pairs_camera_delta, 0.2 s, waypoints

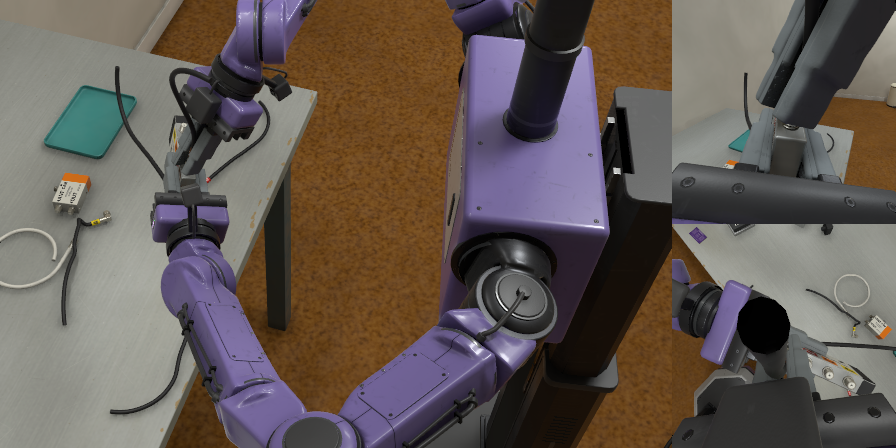R -197 -84 1207, -51 73 45, -69 -66 29, 11. L -214 -82 1262, -20 -77 61, 94 3 35, 24. Camera 2049, 4 -63 -78

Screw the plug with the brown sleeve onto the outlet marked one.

R: position x=+0 y=-1 z=+0 rotation rx=-8.6 ry=+19.0 rz=+21.5 grip=-11 | L: position x=+0 y=+0 z=-1 rotation rx=-0.1 ry=-0.2 rz=-0.1 grip=-24
